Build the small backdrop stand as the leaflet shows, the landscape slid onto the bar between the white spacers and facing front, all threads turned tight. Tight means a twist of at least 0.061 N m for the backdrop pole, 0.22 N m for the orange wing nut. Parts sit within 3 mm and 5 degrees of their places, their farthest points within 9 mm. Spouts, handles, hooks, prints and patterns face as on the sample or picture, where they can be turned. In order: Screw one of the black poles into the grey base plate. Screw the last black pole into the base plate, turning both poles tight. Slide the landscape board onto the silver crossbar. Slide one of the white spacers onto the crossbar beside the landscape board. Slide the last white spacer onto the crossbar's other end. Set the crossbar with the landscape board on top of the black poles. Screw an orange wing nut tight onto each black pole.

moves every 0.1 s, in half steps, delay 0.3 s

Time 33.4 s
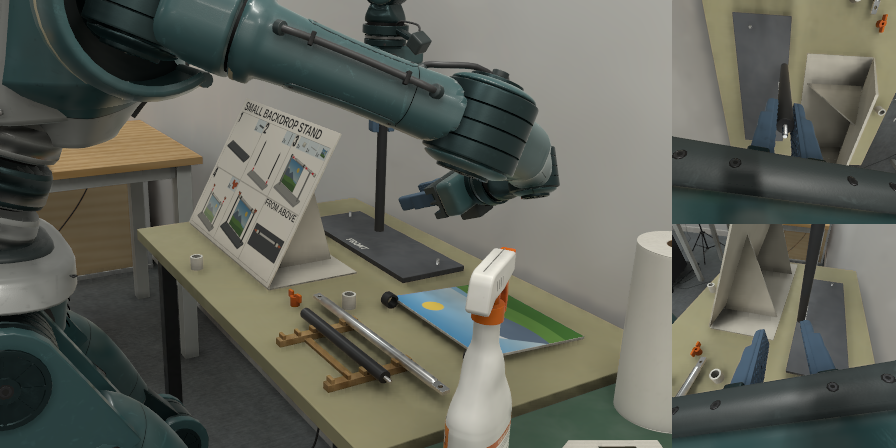C518 R527582525442545568556462573036e533532421 L519563559500600500407500463015e449496585

R458518443517434424500 L476496606499448499500
R459518436517430426500 L469498605500444500500
R462516431515426431500 L461502602500440500500
R465516428513420434500 L455506599500436500500
R466516424510416439500e499470473 L446516593500434503500e459506518
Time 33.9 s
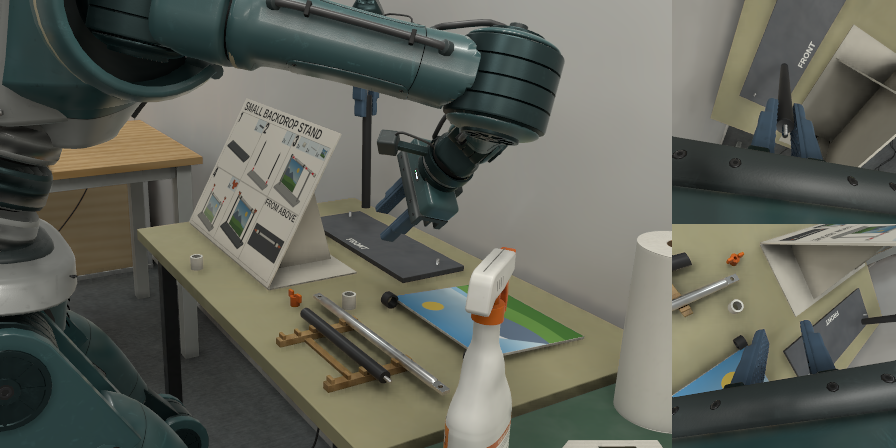C518 R517587512454573550477436573036e535524414 L514562587501600500430501428015e440496591

R469516421510416445500e496472470 L445524581500438503500e462504516
R474518415508412446500e493476465 L465516550501462501500
R477522412507410450500 L489504514500488500500
R483526410504408453500
R487528417504414459500
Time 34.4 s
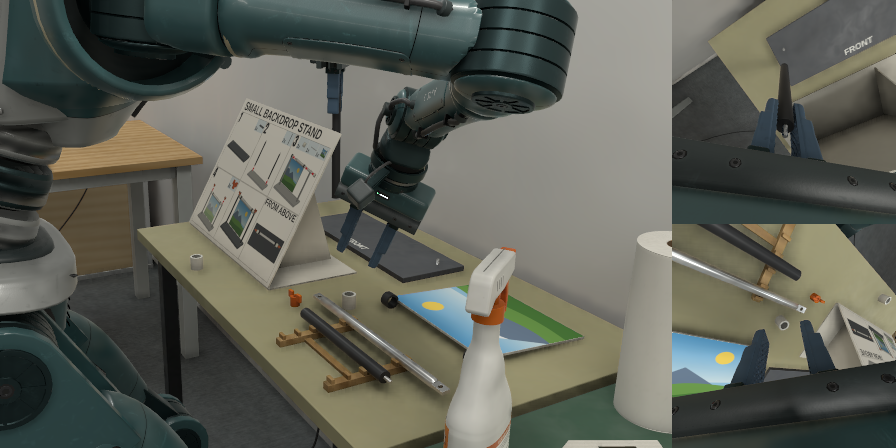C518 R507592488475592529404472507036e534514403 L500566612500600500483500402015e427499597

R493518451501446476500
R497508483500480492500
R501502499 L501500501
hold
L503500500
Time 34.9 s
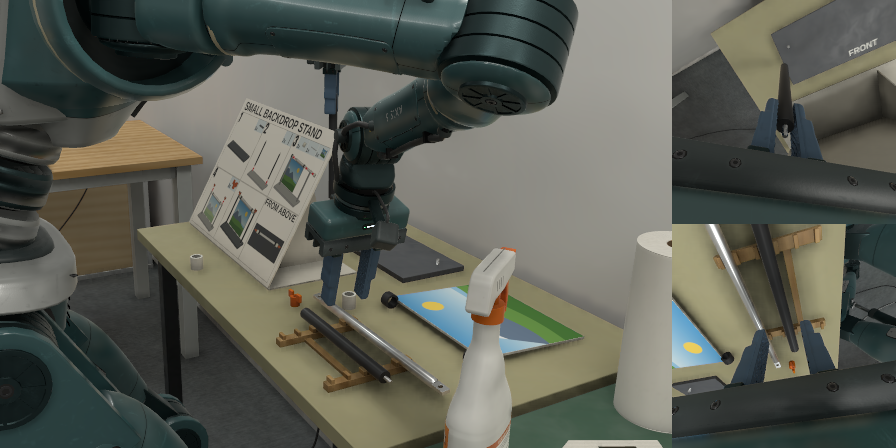C518 R504597472488597522414501450036e531514394 L500566612500600500483500401015e427499597

L517508497
L534514494
L541518493
L537516494
L523510497
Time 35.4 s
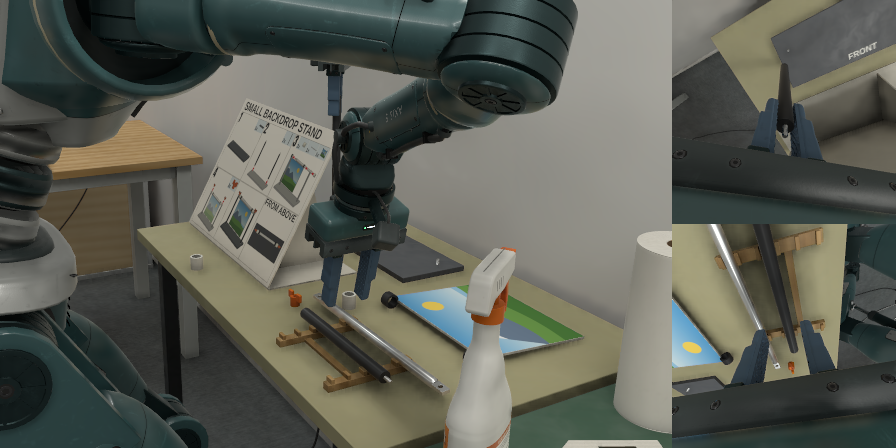C518 R504597472488597521413500450036e531514394 L503567612500600499483499401015e429499597

hold
hold
hold
hold
hold
L497502500
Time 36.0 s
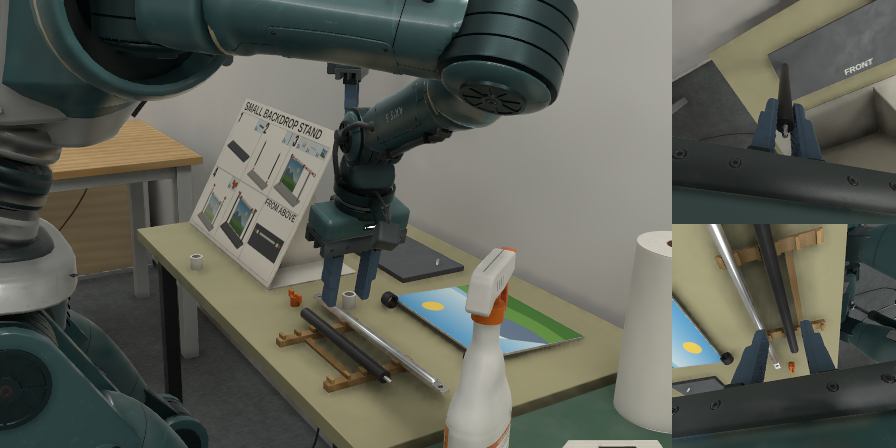C518 R504597472488597521413500450036e531514394 L509570611500600500483500401015e437502593

L497508500
L499510501
L500510500
L500510500
L500510500
L500510500
L500500500
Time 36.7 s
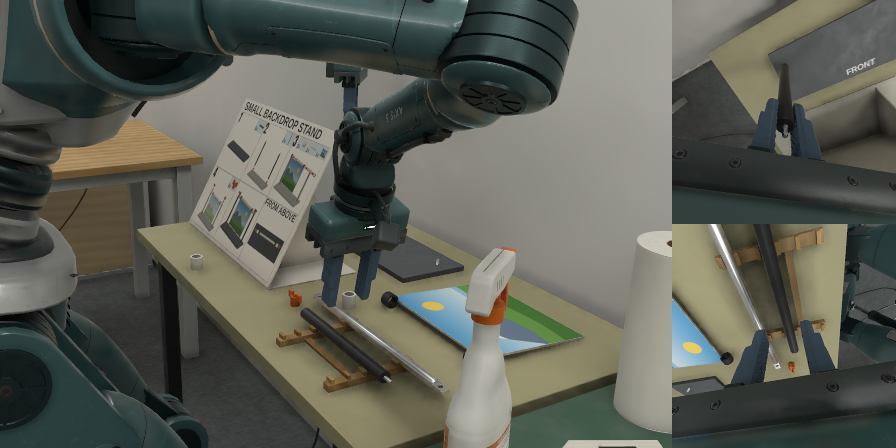C518 R504597472488597521413500450036e531514394 L509572611500600500483500401015e437503594

hold
hold
hold
hold
hold
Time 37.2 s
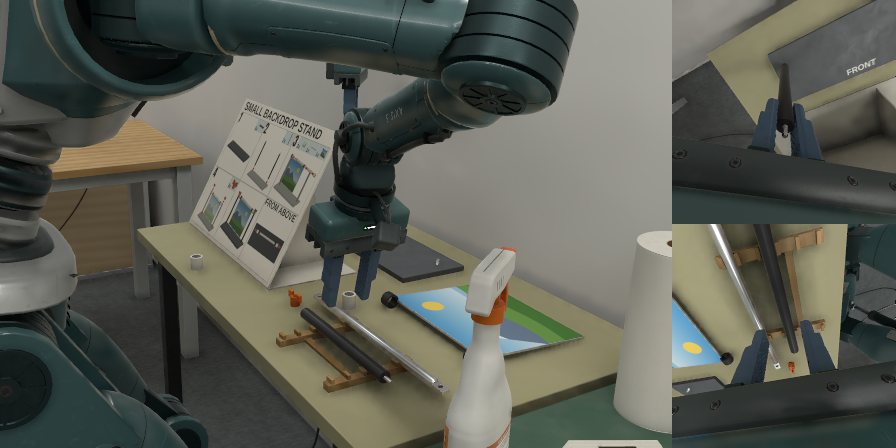C518 R504597472488597521413500450036e531514394 L509573611500600500483500401015e437503594

hold
hold
L500502500
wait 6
L499502501
L500502503
L503502500
hold
hold
L500502497
L499502496
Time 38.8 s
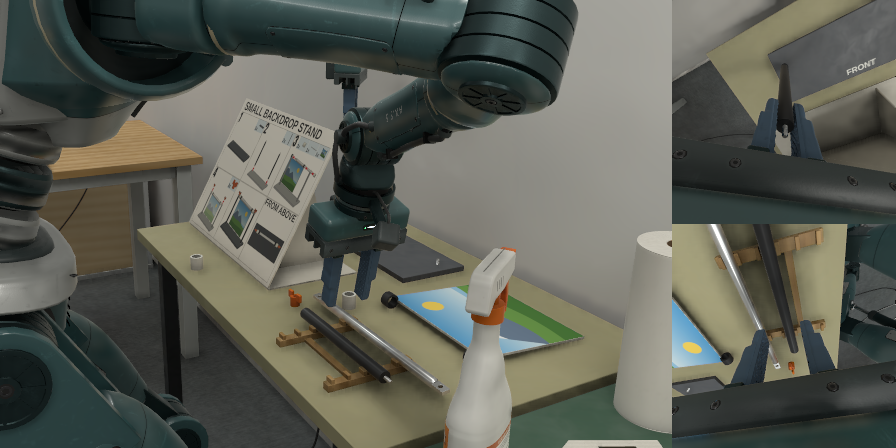C518 R504597472488597521413500450036e531514394 L509573611500600499483499401015e437503593

L497502497
L497502500
hold
L499500501
L497502503
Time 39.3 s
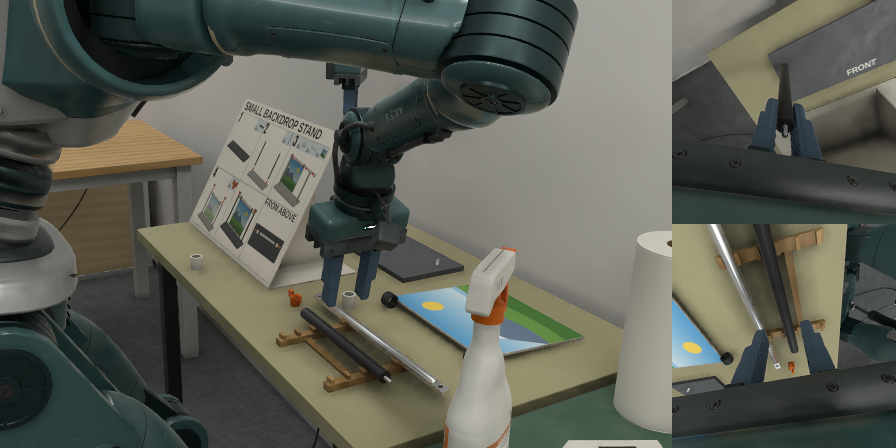C518 R504597472488597521413500450036e531514394 L509573611500600500483500401015e436503594

hold
L500502503
L501502504
L504502504
L504502501
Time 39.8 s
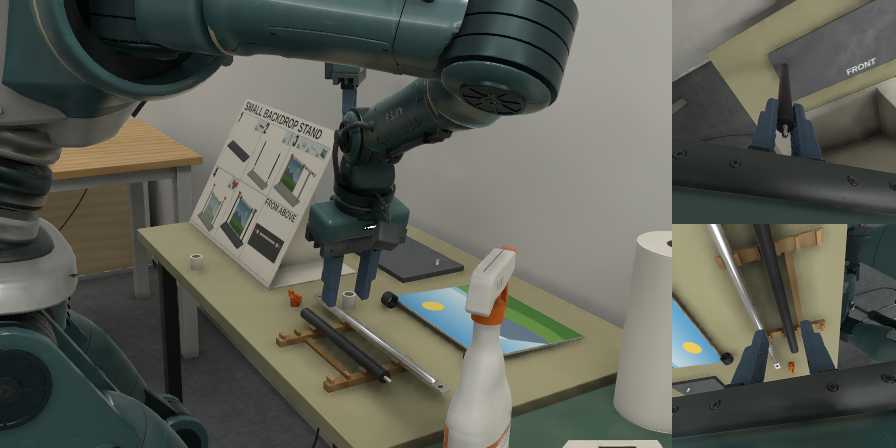C518 R504597471488597521413500450036e531514394 L508573611501600499483499401015e436503594

hold
L504500501
L506500500
L504502499
L503502497
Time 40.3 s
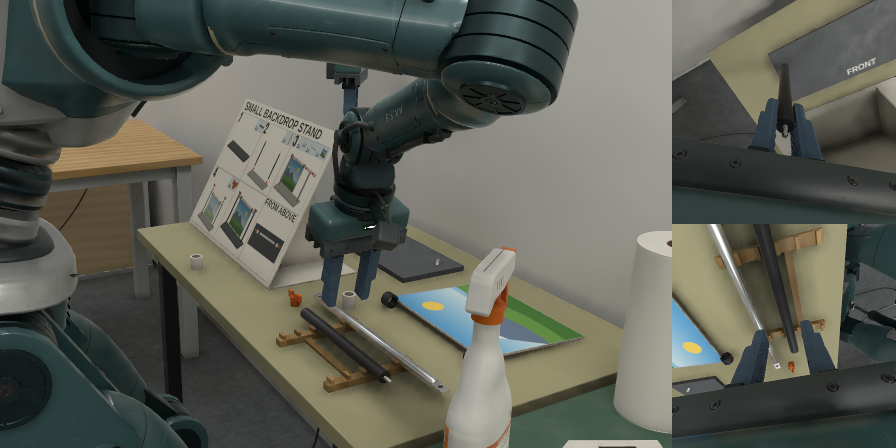C518 R504597471488597522413500450036e531514394 L509573611500600499483499401015e437503593

L501502496
L500502494
hold
L499500496
L497502497
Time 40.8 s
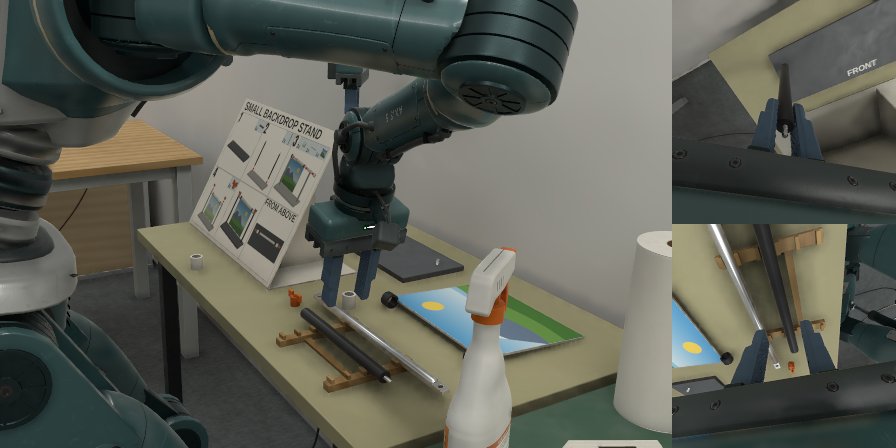C518 R504597472488597521413500450036e531514394 L509573611500600500483500401015e437503593

L497502500
L496502501
L496502501
L494502500
hold
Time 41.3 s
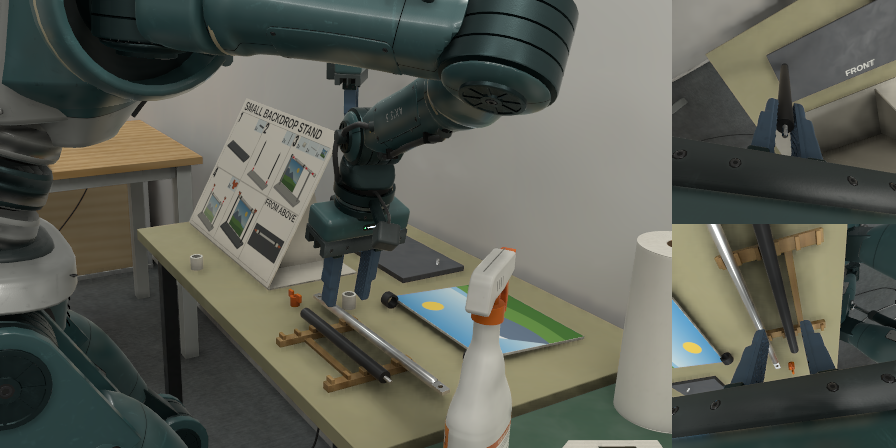C518 R504597471488597521413500450036e531514394 L509573610501600500483500401015e436503594

L499498501
L501500501
L501502501
L500502500
L500502500
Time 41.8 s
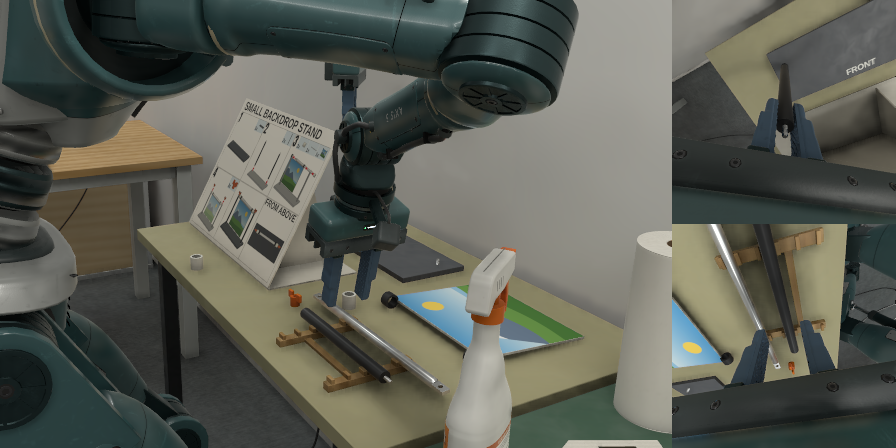C518 R504597472488597521413500450036e531514394 L508573611501600499483499401015e436503594

L500502500
L500502500
L500502500
L500502500
L500502500
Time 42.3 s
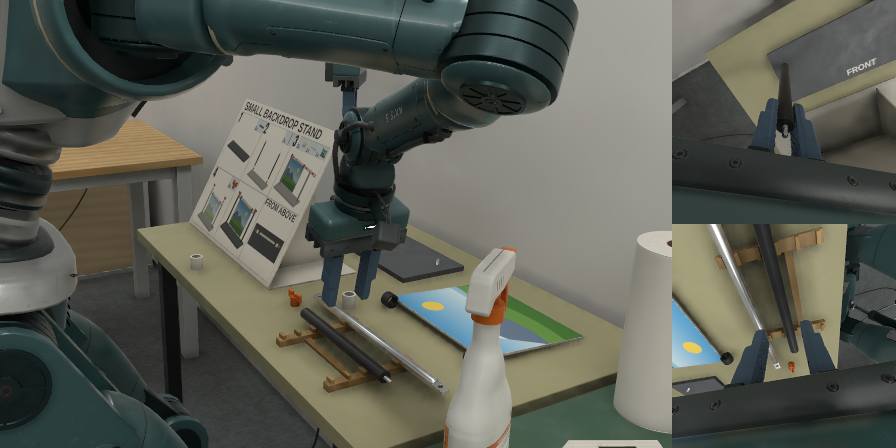C518 R504597472488597521413500450036e531514394 L508574611500600499483499401015e436504594

L499502501499500499500
hold
L500504500
L500506500500500500500
hold
L499506501501500501500
L499504501
hold
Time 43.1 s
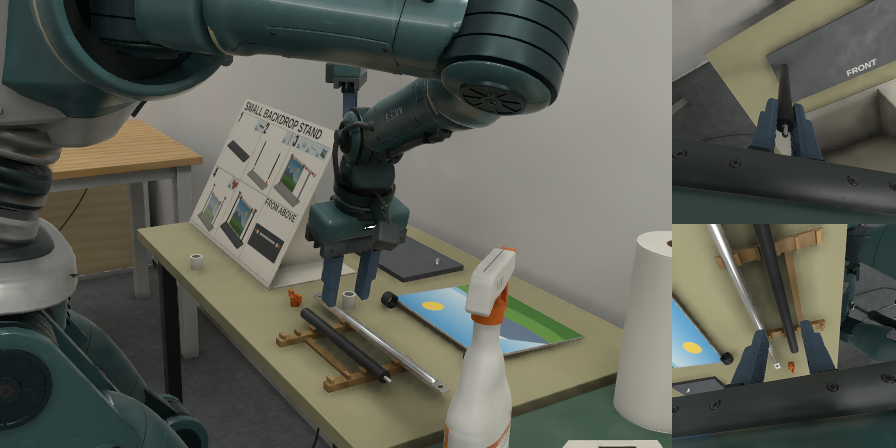C518 R504597471488597522413500450036e531514394 L509574610500600500483500401015e437504594

hold
L500500500500500500500
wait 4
L500500500500522500504
L500502500500560500500
L500502500500584500500
L500502500500592500500
L499502499499594501500
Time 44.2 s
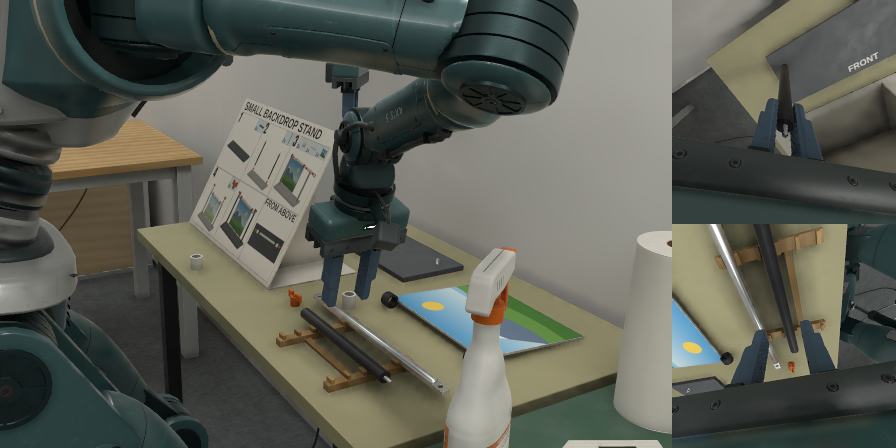C518 R504597472488597521413500450036e531514394 L509574611500600501462501407015e436504594

L500502497499592501500
L499502496499594501500
L497502497499596501500
L497502497499594501500
L499502499499584501500
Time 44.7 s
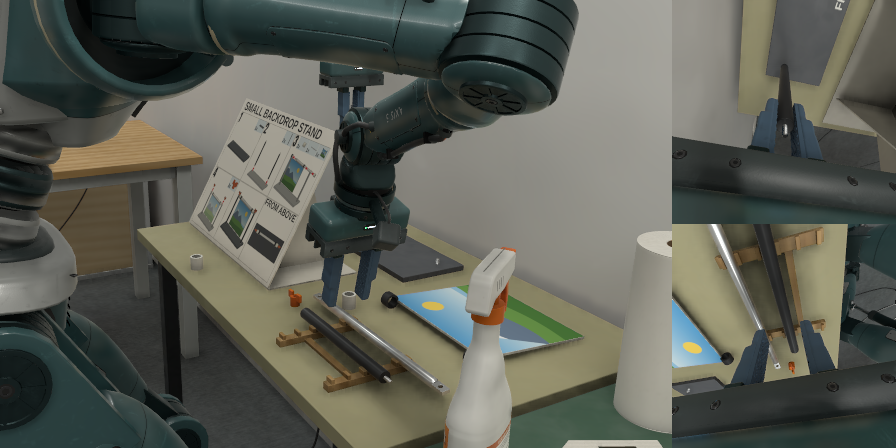C518 R504597472488597521413500450036e531514394 L509574611500600501405501470015e436507594

L499502499499560501500
L499504499500540500500
L497504497500532500500
L497502500499530501500
L497502500499530501500
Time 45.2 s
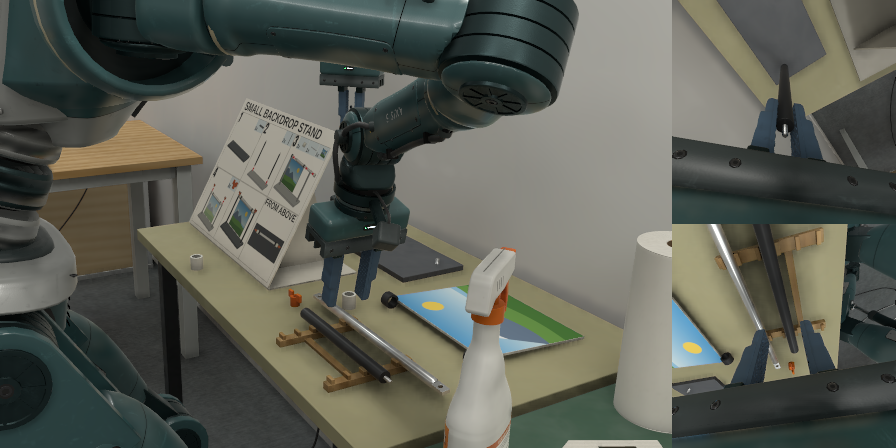C518 R504597472488597521413500450036e531514394 L509574611501600501407501536015e436508594

L497502500500530500500
L497504500500540500500
L497502500500564500500
L497502500499584501500
L499504501499592501500
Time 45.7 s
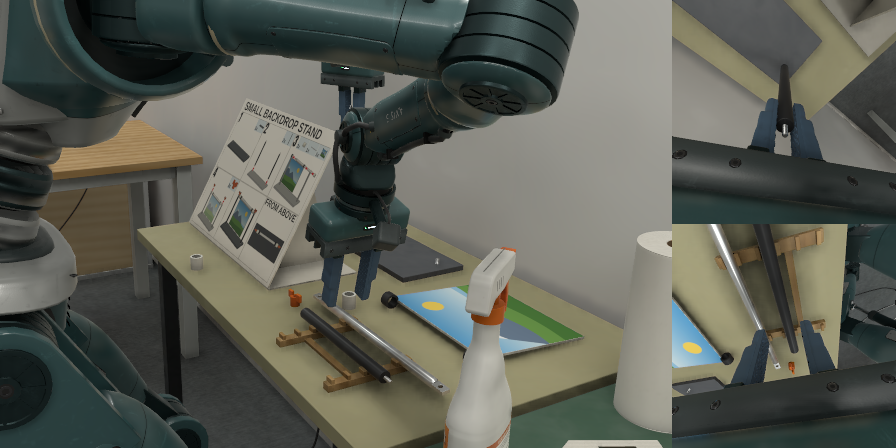C518 R504597471488597521413500450036e531514394 L510574611501600501420500560015e436509594

L497504503500592500500
L497504503500574500500
L496504504500548500500
L497502503500534500500
L499502504499530501500
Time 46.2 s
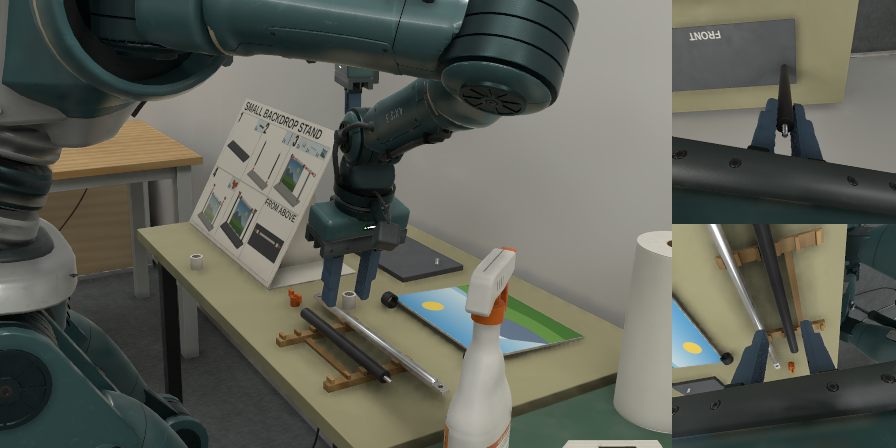C518 R504597471488597522413500450036e531514394 L510574610501600500486500599015e436510594

L499502504499530501500
L499504504500530500500
L497502503500530500500
L497504503500548500500
L499504504500574500500
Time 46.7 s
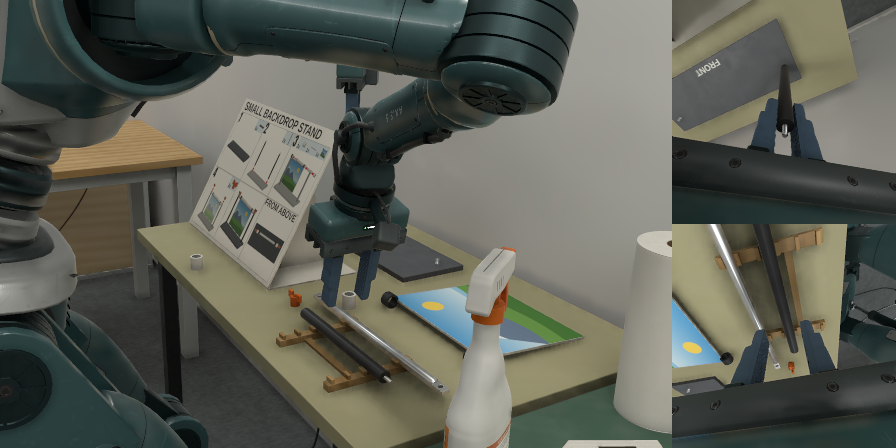C518 R504597471488597522413500450036e531514394 L510574610501600500523500597015e436511594

L499502504500588500500
L500502503500592500500
L500502503500586500500
L500502503500564500500
L500502503500542500500
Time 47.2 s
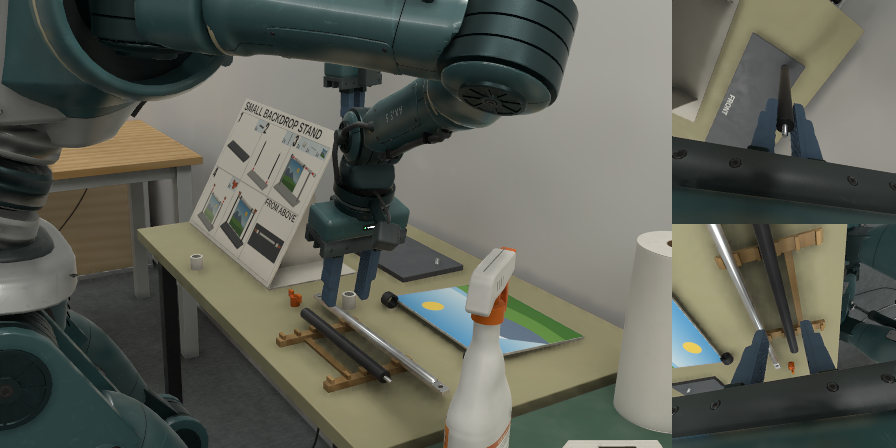C518 R504597471488597522413500450036e531514394 L510574610500600500574500567015e436512594

L501502504500532500500
L500502503500530500500
L500502503500530500500
L500502503500530500500
L501502501500536500500
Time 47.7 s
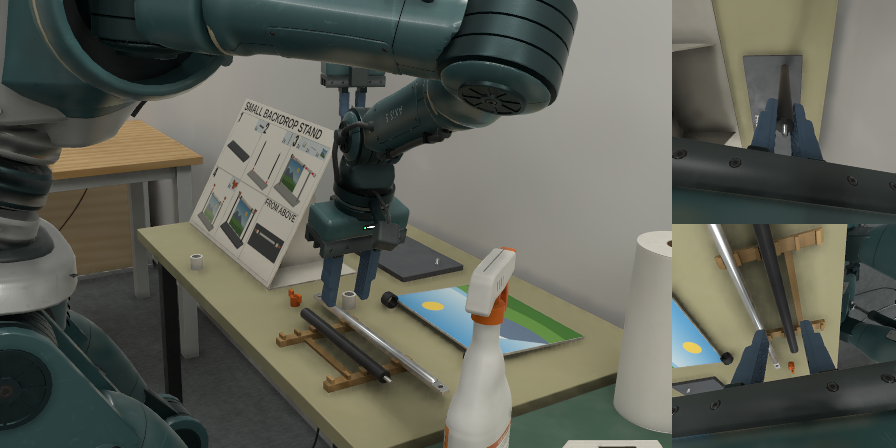C518 R504597471488597522413500450036e531514394 L509574609500600500598500520015e436512594

L501502501500558500500
L500502500500582500500
L501502501500592500500
L503504500500594500500
L503502500500578500500
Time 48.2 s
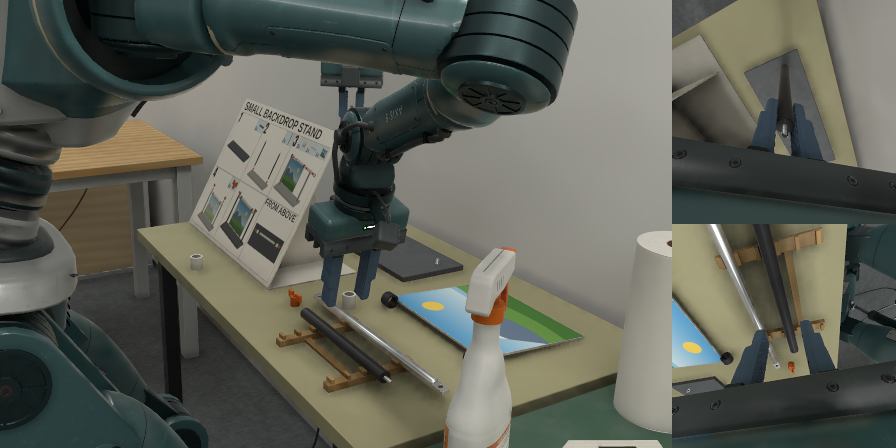C518 R504597472488597522413500450036e531514394 L509574609500600500598500480015e436513594

L501502499500554500500
L503502497500536500500
L503502497500532500500
L504502499499532501500
L503502497499530501500
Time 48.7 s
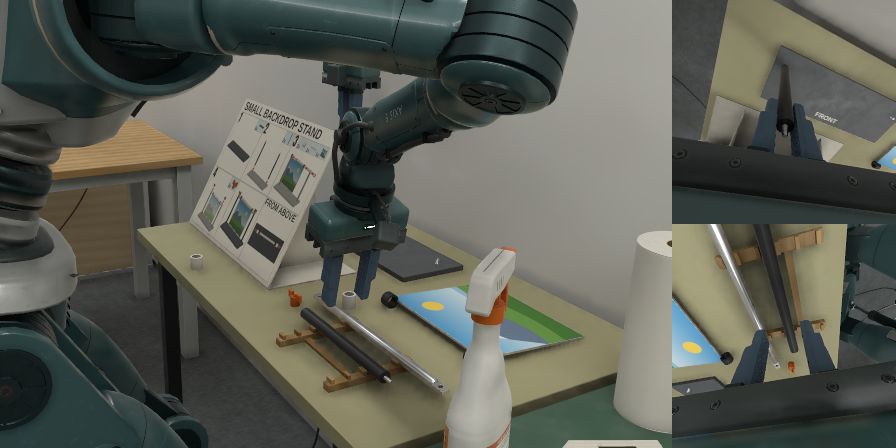C518 R504597472488597521413500450036e531514394 L508574610500600500562500421015e435514594

L503502497500530500500
L503502497500524500500
hold
hold
L501498499
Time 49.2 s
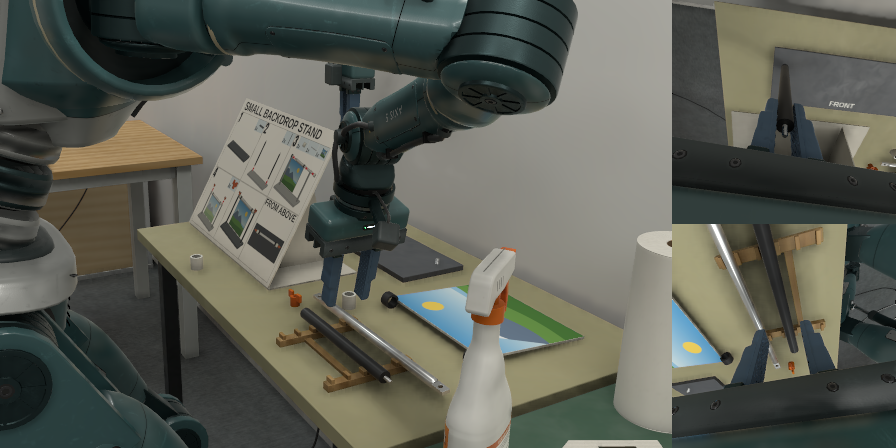C518 R504597472488597521413500450036e531514394 L508574610500600500537500407015e435514594

L503496497
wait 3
R496530507 L503498497
R492560517 L503500497500500500514
R492562517
R493550513 L501500499500492500500
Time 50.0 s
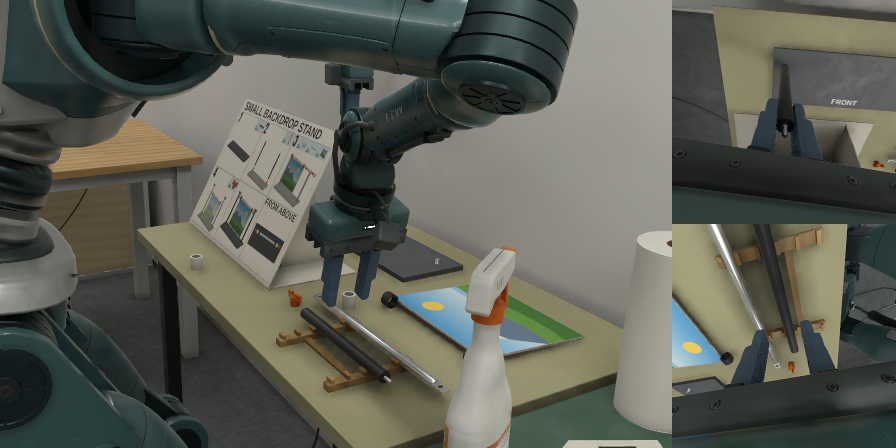C518 R504598472488597522413501450036e531514394 L508574610500600500535500406015e435514594

R493540510 L500500500500452500500
R496534507 L500500500500412500500
R499522504 L500500500500394500500
R500512503500498500464 L500500500500390500500e500500500
L499500501501390501500
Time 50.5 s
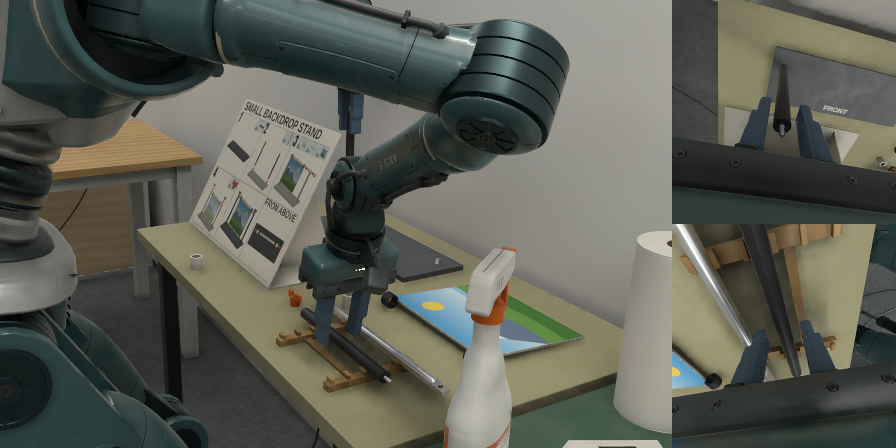C518 R502613476488597521413500450036e532524402 L509574609500600500564500423029e435514594

R500500500500500500500 L499500501501390501500
R499500499 L500502500500390500500e501498501
Re503496503 L500500500500390500500
L500498500501390501500
L500500500501392501500
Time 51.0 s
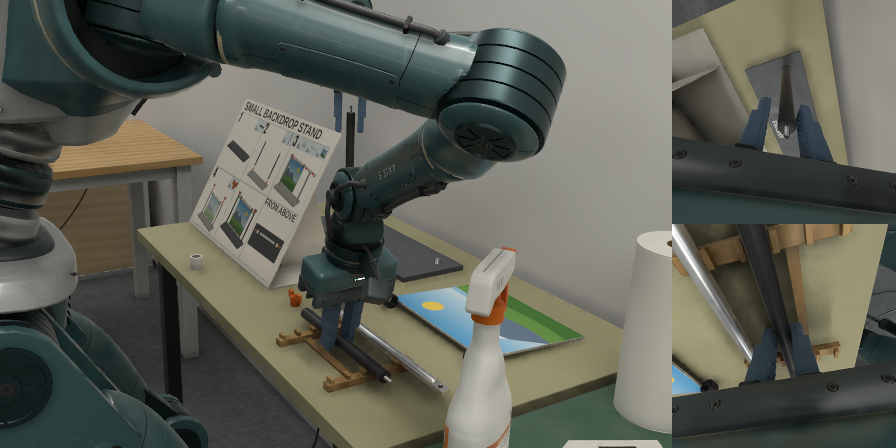C518 R502615476488597521414500450016e532524403 L508575609500600500600500506029e435515594

L500502500500390500500
L500500500500388500500
L500500500501390501500
L501500499501392501500e499500499
L500500500500392500500
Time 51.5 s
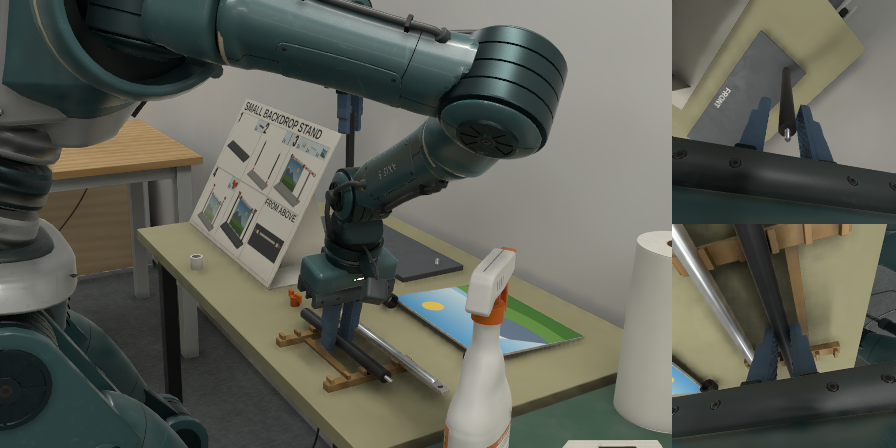C518 R501615476488597521414500450015e533524404 L508575609500600499535501594029e435516594

L500498500500390500500
L500500500501390501500e499500499
L500500500501390501500
L500500500500392500500
L500502500500392500500e497502500
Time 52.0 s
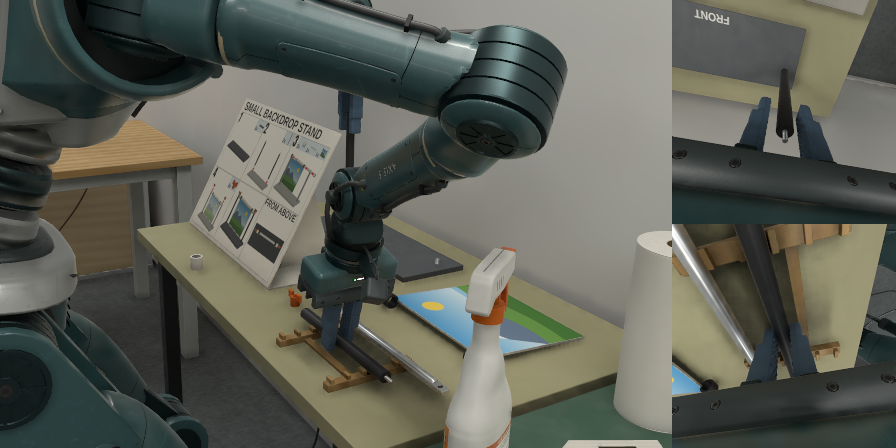C518 R501615476488597521414500450015e533524404 L509574609500600500436500577029e435516594

L500500500501390501500
L500498500503390500500
L500500500501390499500
L500500500500390500500e497500500
L500500500500392500500
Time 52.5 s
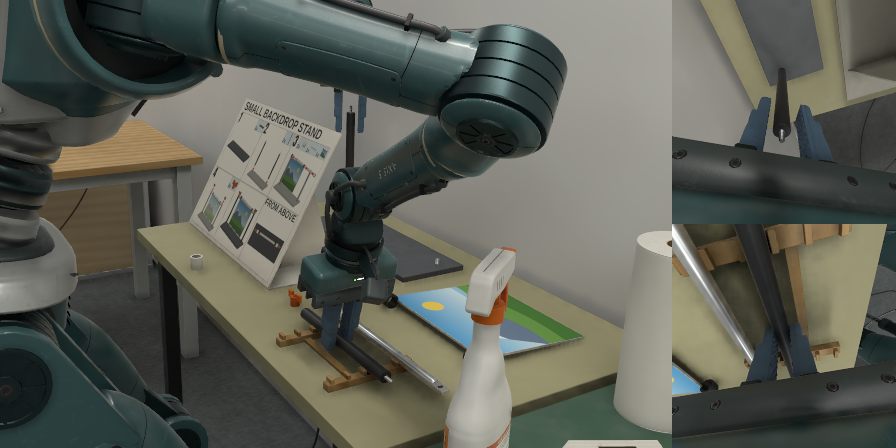C518 R501615476488597521414500450015e533524404 L509574609499600500400499495029e435517594

L500500500500390500500
L500500500500390500500e500502500
L500500500501400501500
L500500500501438501500
L500502500500476500500
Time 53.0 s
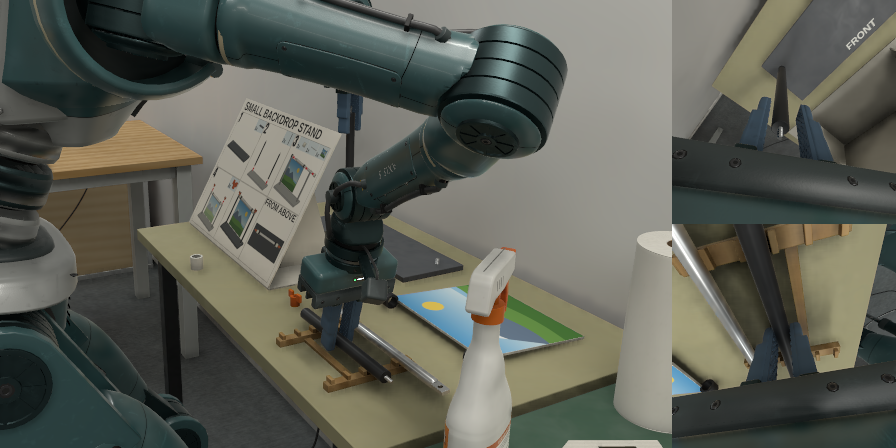C518 R501615476488597521414500450015e533524404 L508574609500600500464500407029e435518594

hold
hold
L500500500500502500482
hold
hold
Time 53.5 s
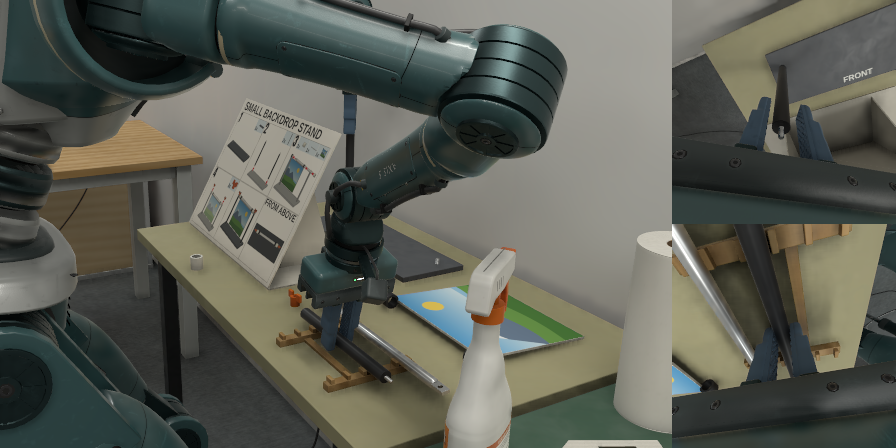C518 R501615476488597521414500450015e533524404 L509575609500600500492500400029e435518594

hold
L501500496500506500500
L501500496500540500494
L500500497500574500500
R500500500 L500500497499590501500
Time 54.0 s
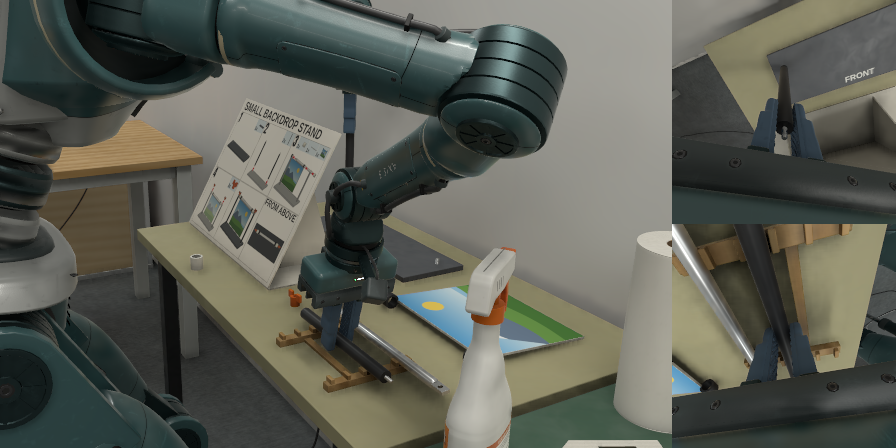C518 R501615476488597521414500450015e533524404 L508575610500600500491500400015e435518594

L500500497497594500500
L500500497497594500500
L501500496497594500500
L501500496499592501500
L500500497499592501500
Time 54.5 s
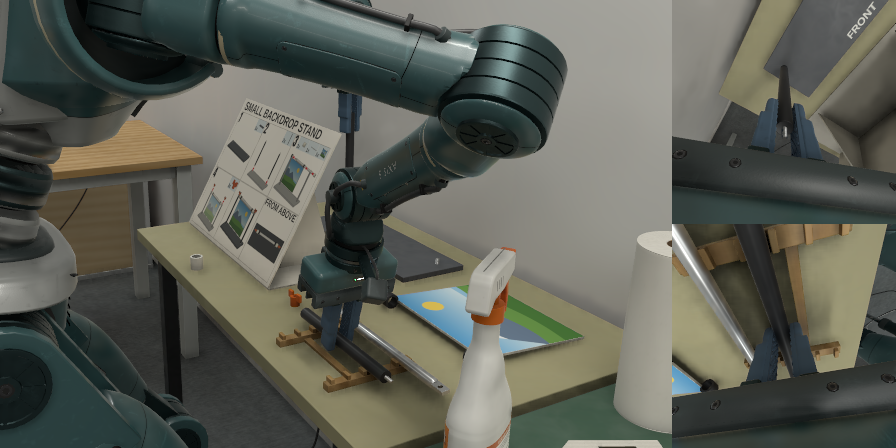C518 R502615476488597521414500450015e533524404 L509575610500600500422500437015e435518594

L499500496500594500500
L500500497500594500500
L500500497499592501500
L500500497499594501500
L499500499499594501500
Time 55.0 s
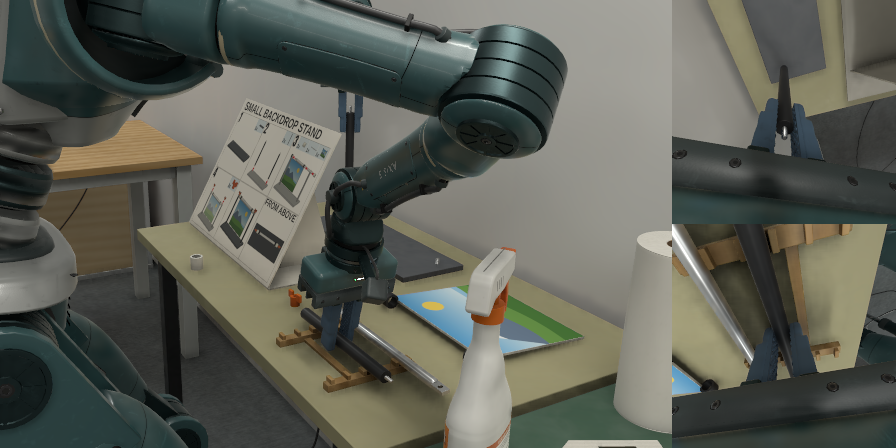C518 R502615476488597521414500450015e533524404 L509575610501600501400501510015e435518594

L499500499499592501500
L499500499499594501500
L499500499499592499500
L499500499499592499500
L499500499500592500500
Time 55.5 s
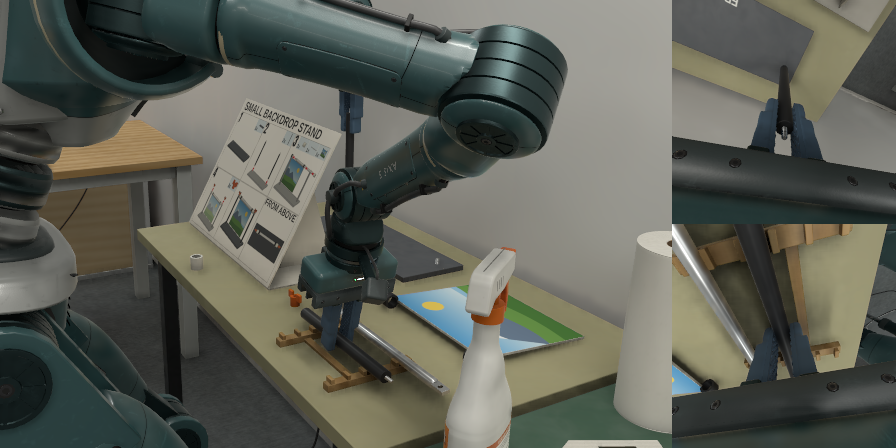C518 R502615476488597521414500450015e533524404 L509575610501600500451500587015e435519594

L499500499500592500500
L500500500499592501500
L500500500499592501500
L499500501500590500500
L499500501500592500500
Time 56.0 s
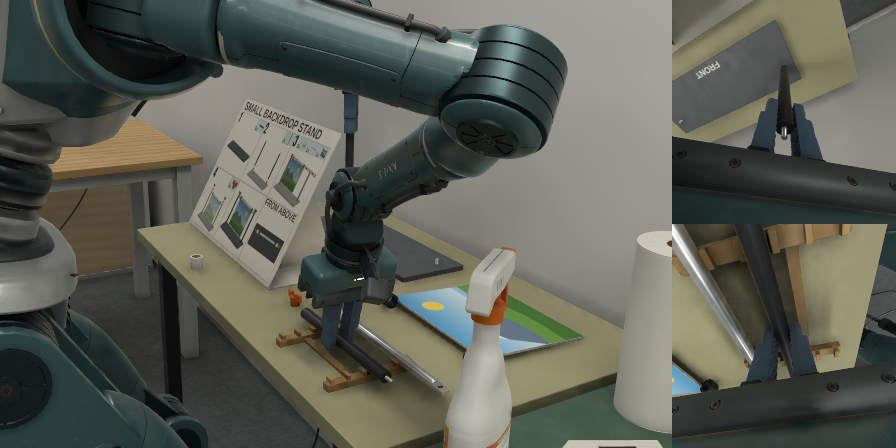C518 R502615476488597521414500450015e533524404 L509575610501600500527500596015e435519594

L499500501500592500500
L499500501499590499500
L500500500499590499500
L500500500500590500500
L501500501500592500500
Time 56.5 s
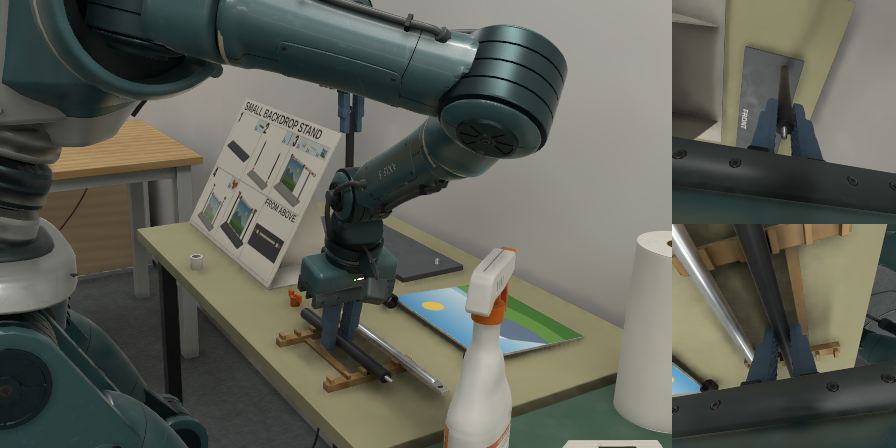C518 R502615476488597521414500450015e533524404 L509575610501600499594500533015e435519593

L501500501500592500500
L500500500500592500500
L500500500499590501500
L500500500499592501500
L503500500500590500500
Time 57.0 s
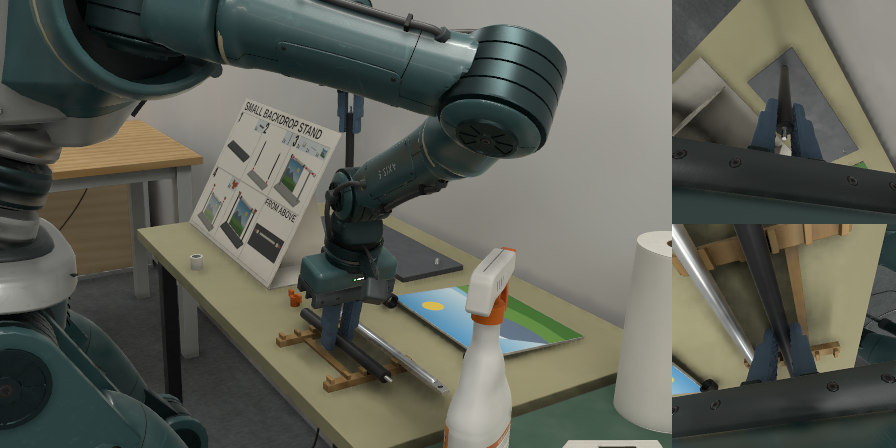C518 R501615476488597521414500450015e533524404 L509575610500600500586500449015e435519593

L503500500500572500500
L503500500500538500500
hold
hold
L500500500500500500500
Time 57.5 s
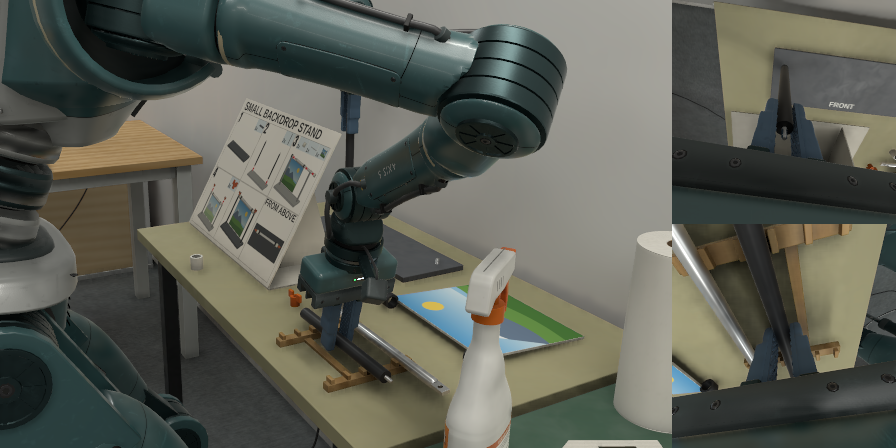C518 R501615476488597521414500450015e533524404 L508575610499600500535500406015e435519593

hold
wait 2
R501464501 L503500500500500500514
R507432507501508504500 L504500499499492499500
R527434530504538521500 L501500499499452499500
R547454555506570540500 L500500500500412500500
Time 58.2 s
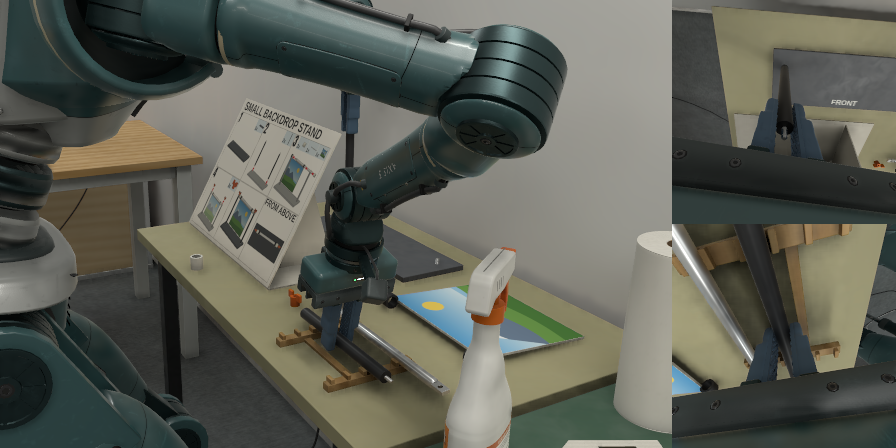C518 R502612476488597522414500450015e533522403 L509575610499600500534500406020e436519593

R551472573506584551500e501504507 L500500500501394501500
R545482579503586557500e504514521 L500502500501392501500
R538482581499584561500 L500500500501392501500
R534480582496582564500 L500500500500390500500
R528478582490578566500 L500500500500388500500e500502500
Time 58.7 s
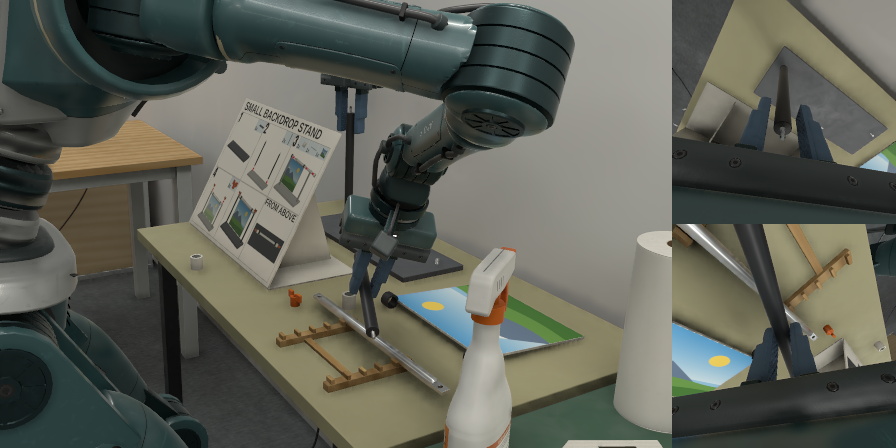C518 R512600491471588537406466507015e533520402 L509575610500600500590500455029e435520593

R523474582487574572500 L499500501501388501500
R518472581485568575500 L500500500501390501500
R517470576482564578500 L499500499500390500500
R514468574479558581500 L500500500500392500500e500502500
R513466572476554583500 L500500500500390500500
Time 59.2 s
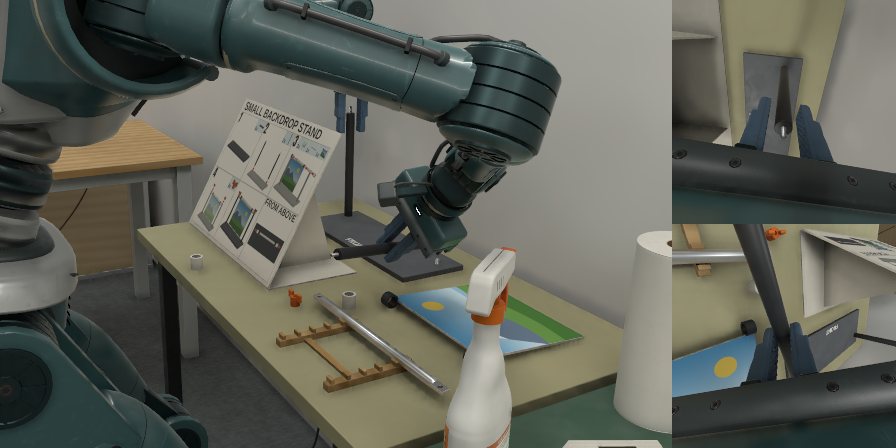C518 R520594514453567557473427563015e533529414 L509575610500600500583500556029e436521593

R511464568473548586500 L500500500500390500500
R510464564472544588500 L500500500500390503500
R509466554469538591500 L500500500500392503500
R510470541472530585500 L500500500500392500500e500502500
R506482523483516551500 L500500500500392500500
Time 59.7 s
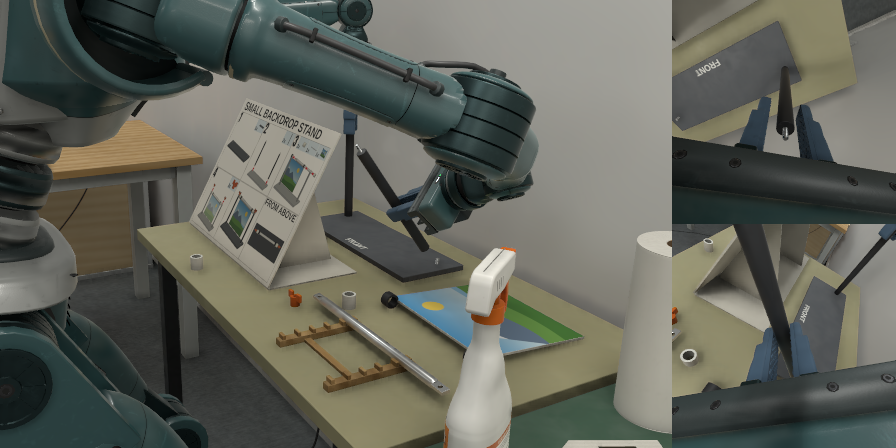C518 R523584533441539571559460571015e532536428 L509575610500600499493501600029e436523592

R501494507493506518500 L500498500501390501500
L500500500501390501500
L500500500500390500500
L500500500500390500500e500504500
L500500500501392501500
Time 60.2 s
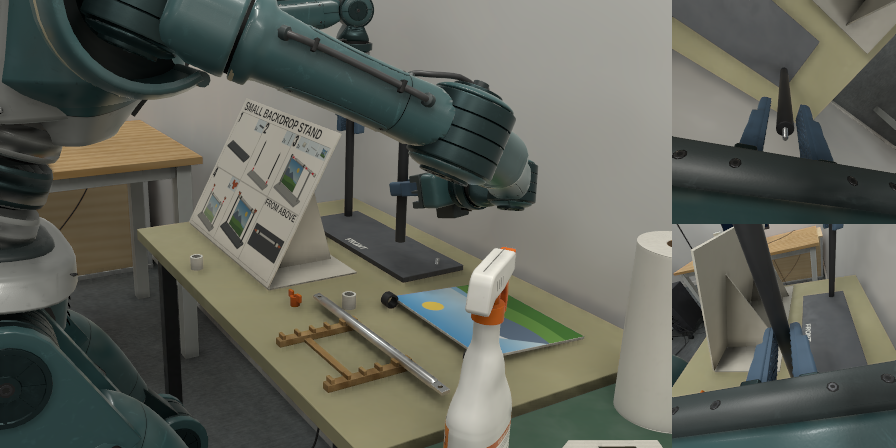C518 R525580539438524575577499564015e530538434 L509575610500600499416500554029e436524592

L500500500501392501500
L500500500500392500500
L500500500500390500500
L500500500501392501500e500504497
L500500500501390501500
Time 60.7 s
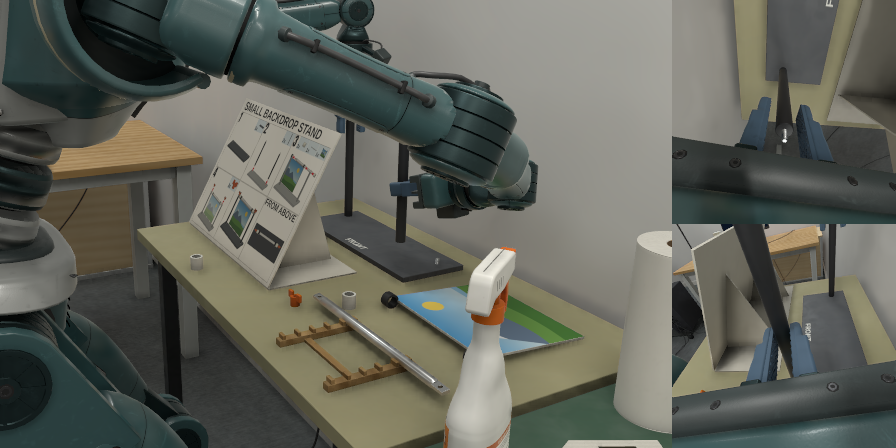C518 R525580539438524575577499564015e530538434 L509575610500600499411499454029e437526591

L500500500501398501500
L500500500500438500500
L500500500
hold
L500500500500500500500
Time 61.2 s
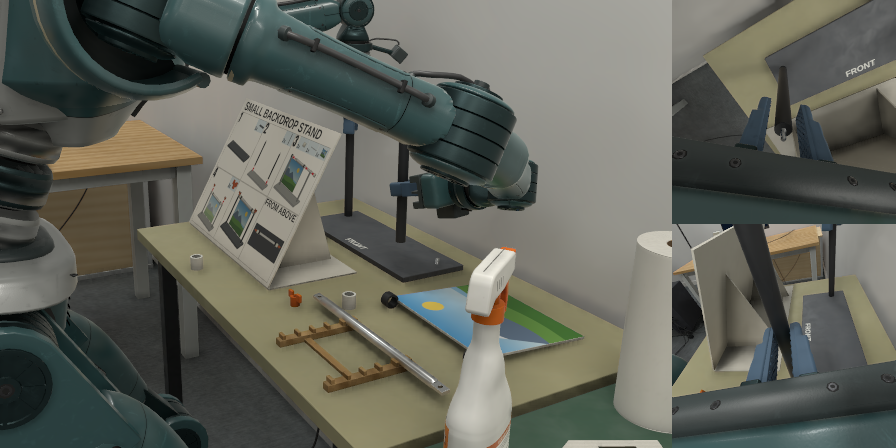C518 R525580539438524575577499564015e530538434 L509575610500600499487499401029e437529590

hold
L500500500500500500479
hold
hold
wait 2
L500500500500500500500
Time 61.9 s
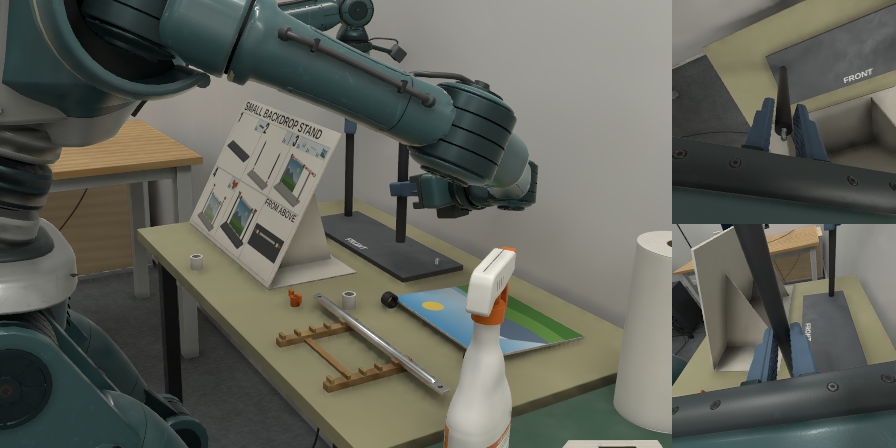C518 R525580539438524575577499564015e530538434 L509575610500600499492499400018e437529590

L500500500500506500500
L499500499500540500500
L499500499500576500500
L501500499500592500500
L501500499500594500500
